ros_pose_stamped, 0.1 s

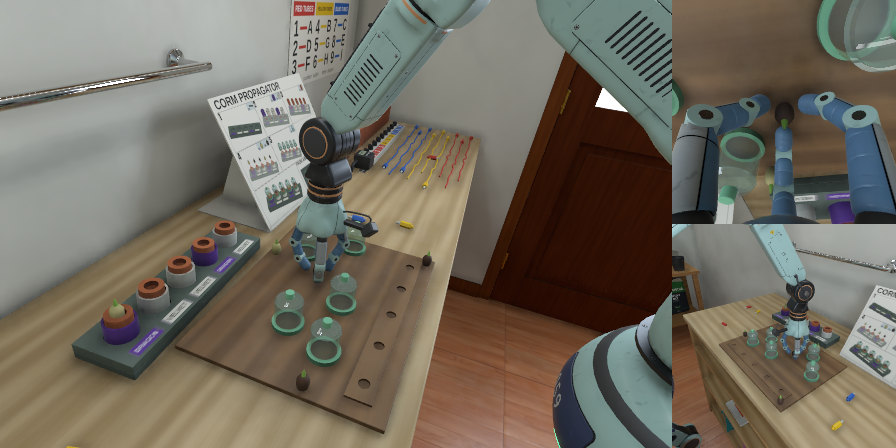R 490 -137 27, -1 0 -100, 59 81 -1, 31, tips 0 -23 146, 20 12 147, -21 12 146. Base. Camera 279 454 481, 26 -83 -49, -93 -35 11
pose: {position: {x: 0.4896, y: -0.1373, z: 0.0266}, orientation: {x: -0.310, y: -0.951, z: 0.003, w: 0.004}}
gripper: {position: 0.0310}
thumb: {thumb_x: 0.0000, thumb_y: -0.0231, thumb_z: 0.1465}
index: {index_x: 0.0204, index_y: 0.0120, index_z: 0.1466}
middle: {middle_x: -0.0205, middle_y: 0.0117, middle_z: 0.1463}
base: {forward: 0.0000, left: 0.0000, turn_left: 0.000}

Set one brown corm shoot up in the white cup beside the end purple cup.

pose: {position: {x: 0.4898, y: -0.1371, z: 0.0270}, orientation: {x: -0.310, y: -0.951, z: 0.003, w: 0.003}}
gripper: {position: 0.0249}
thumb: {thumb_x: 0.0000, thumb_y: -0.0181, thumb_z: 0.1465}
index: {index_x: 0.0164, index_y: 0.0090, index_z: 0.1466}
middle: {middle_x: -0.0165, middle_y: 0.0097, middle_z: 0.1463}
